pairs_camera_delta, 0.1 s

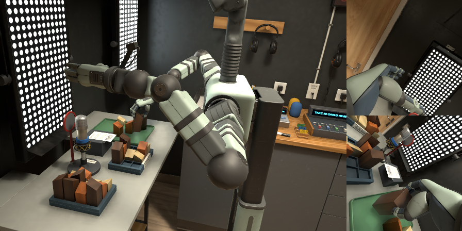R -175 4 1435, -34 84 43, -90 -16 -41, 33, tips 13 16 105, 19 62 105, 5 62 105, -8 35 48. L -235 -133 787, -36 -30 88, 93 -5 37, 81, tips 13 10 103, 18 -89 104, 3 -89 105, -11 -90 102. Base. Camera 710, 7 -92 -38

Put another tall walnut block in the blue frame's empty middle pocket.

R: position x=-6 y=-1 z=-45 rotation rx=+2.2 ry=-13.7 rz=-3.2 grip=-15 thumb thumb_x=+1 thumb_y=+16 thumb_z=-3 index index_x=-1 index_y=-8 index_z=-1 middle middle_x=+0 middle_y=-7 middle_z=-2 ring ring_x=+0 ring_y=+1 ring_z=-1 | L: position x=+0 y=+0 z=+0
